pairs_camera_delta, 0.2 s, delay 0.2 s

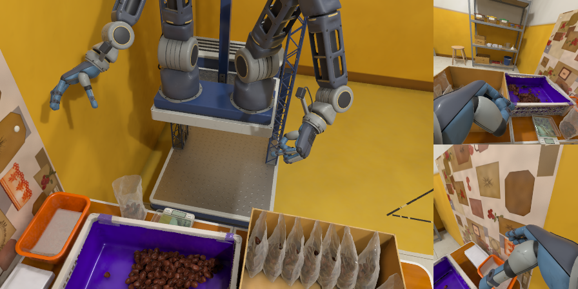R -361 -101 867, 3 99 -10, -100 2 -9, 81, tips 13 -10 103, 18 89 104, 3 90 105, -11 90 102. L 154 25 900, -84 39 37, -8 -77 64, 0, tips 18 -37 68, 15 -39 104, 5 -37 62, -8 -34 56. Camera 964, 2 -72 -69

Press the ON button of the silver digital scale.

R: position x=-1 y=+34 z=+14 rotation rx=+4.3 ry=-7.4 rz=+0.4 | L: position x=-40 y=+17 z=+24 rotation rx=+12.7 ry=+7.7 rz=-8.4 thumb thumb_x=+0 thumb_y=+0 thumb_z=+0 index index_x=+0 index_y=-1 index_z=+1 middle middle_x=+0 middle_y=+1 middle_z=+0 ring ring_x=+0 ring_y=+0 ring_z=+0
